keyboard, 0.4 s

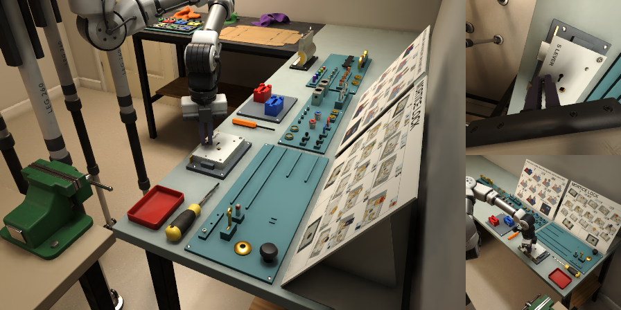R -78 487 795, 0 100 0, 99 0 13, 8. Camera 529, -1 56 83, 100 2 0

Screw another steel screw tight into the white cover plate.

> z15
